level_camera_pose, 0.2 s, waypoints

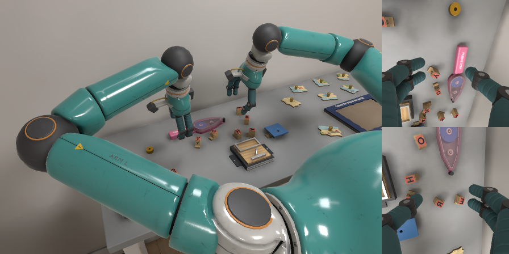R 129 461 718, -23 95 23, -32 -30 90, 67, tips 0 -43 146, 12 42 146, -12 42 146. L -64 459 604, -9 95 30, -39 -31 87, 59, tips 0 39 145, 12 -38 147, -12 -38 147. Base. Camera 573, -4 62 79, 100 6 0
R532615429477595523468470590067t500500500i500500500m500500500 L484615401491595530461469587059t500500500i500500500m500500500 B500500500

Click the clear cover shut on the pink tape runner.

R533615429478595523468471590068m500501500
